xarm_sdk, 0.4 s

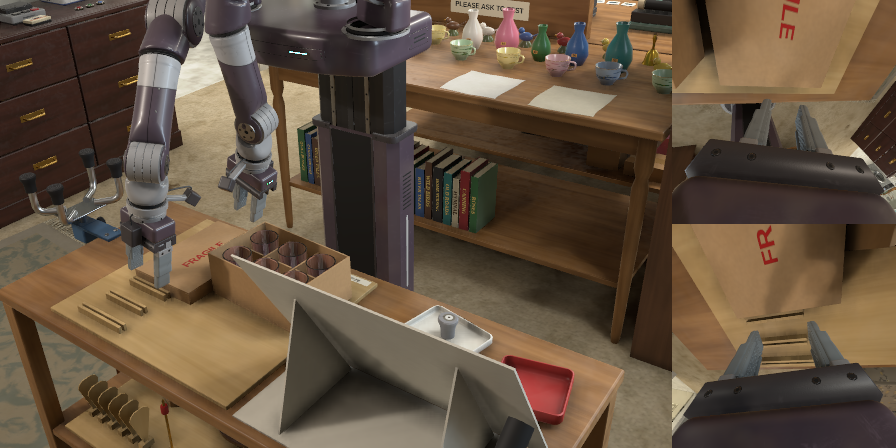R 536 5 71, 6 -17 -98, 4 99 -17, 64. L 271 6 79, -10 -32 -94, -2 -95 32, 36. Base. Camera 1219 1000 796, -68 -55 -49, -61 79 -5
right.set_servo_cartesian([535.6, 4.7, 70.9, -170.4, 3.5, 178.3])
right.set_gripper_position(577)
left.set_servo_cartesian([271.3, 6.5, 78.8, 161.0, 4.9, -2.8])
left.set_gripper_position(327)
base.move(0.0, 0.0, 0.0)

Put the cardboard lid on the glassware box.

right.set_servo_cartesian([536.1, 6.1, 66.5, -169.6, 3.4, 180.5])
left.set_servo_cartesian([273.3, 4.7, 65.0, 160.9, 3.8, -1.7])
base.move(0.0, -0.1, 0.0)
